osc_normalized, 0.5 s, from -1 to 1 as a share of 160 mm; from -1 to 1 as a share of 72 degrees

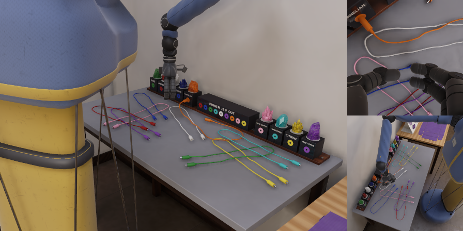R 688 -98 91, -12 -5 -99, -91 -40 13, 18, tips 0 -21 159, 15 19 160, -15 20 160. Base. Camera -837 -649 723, 86 30 -41, 34 -94 2

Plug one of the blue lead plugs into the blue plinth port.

[-0.152, 0.080, -0.018, 0.002, -0.014, 0.576, 0.77, 0.000, 0.000, 0.000, 0.000, 0.000, 0.000, 0.000, 0.000, 0.000, 0.000, 0.000, 0.000]
